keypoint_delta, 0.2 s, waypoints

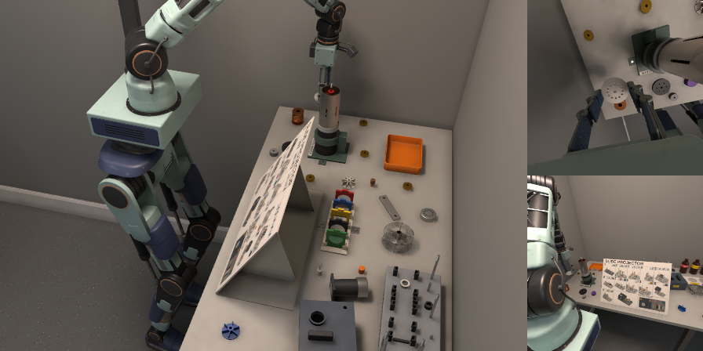R 188 975 1496, 0 100 0, -24 0 -97, 56. Base. Camera 1109, 0 66 75, 100 0 0

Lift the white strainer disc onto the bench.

R499553499496500494504500510 B500500500
